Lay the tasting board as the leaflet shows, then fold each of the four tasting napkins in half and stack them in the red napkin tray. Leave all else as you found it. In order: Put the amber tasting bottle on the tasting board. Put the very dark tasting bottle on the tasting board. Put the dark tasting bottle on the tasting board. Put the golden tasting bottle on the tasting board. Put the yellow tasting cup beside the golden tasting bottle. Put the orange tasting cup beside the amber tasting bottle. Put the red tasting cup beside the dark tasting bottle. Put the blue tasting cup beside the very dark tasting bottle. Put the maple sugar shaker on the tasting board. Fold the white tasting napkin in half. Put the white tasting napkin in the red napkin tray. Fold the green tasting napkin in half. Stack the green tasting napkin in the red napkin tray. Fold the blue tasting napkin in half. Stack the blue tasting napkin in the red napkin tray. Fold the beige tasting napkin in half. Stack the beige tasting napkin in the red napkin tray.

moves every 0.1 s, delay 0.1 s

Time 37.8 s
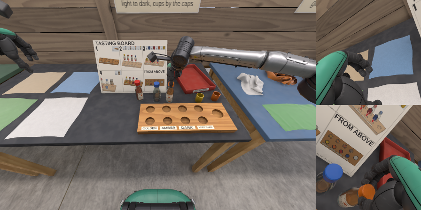C547 R515584367500600500500500600022t515527624i523562625m506565625r490540564l479539558e586530294 L384548346493598516541517411056t515489624i524418625m506418625r490459566l479461560e372517235 E500538

Rt502520494r500500497
Rr500500497l501501498
Ri498491497m500489496r500500497l500500498
hold
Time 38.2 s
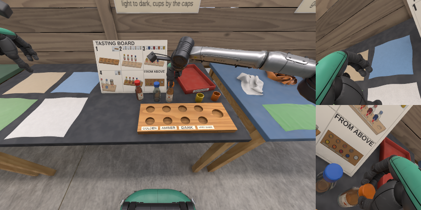C547 R515584367500600500500500600021t515528624i524561625m506566625r490540561l479540555e586530294 L384548346493598516541517411056t515489624i524418625m506418625r490459566l479461560e372517235 E500538

Rr500501497l500500498
hold
hold
Rm499489496r500501498l500501498
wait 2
